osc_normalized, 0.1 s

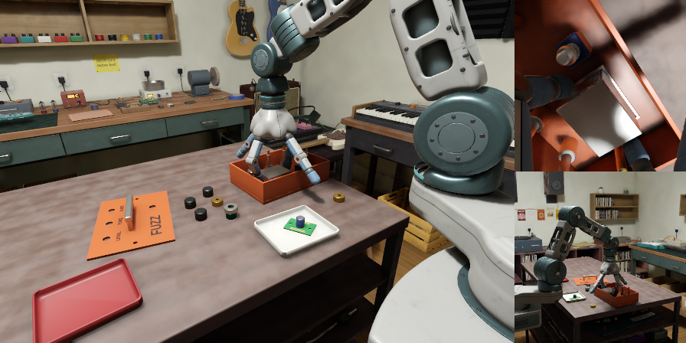R 569 5 925, -1 0 -100, -19 98 0, 79, tips 0 -49 157, 124 0 138, 0 49 158, -124 0 138. Base. Camera 29 404 1222, 77 -50 -41, -55 -83 -3

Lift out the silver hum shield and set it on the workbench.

[0.000, 0.000, 0.000, 0.000, 0.000, 0.000, 0.05, 0.000, 0.013, -0.003, 0.000, 0.000, 0.000, 0.000, -0.017, 0.000, 0.000, 0.000, 0.000, 0.000, 0.000, 0.000]
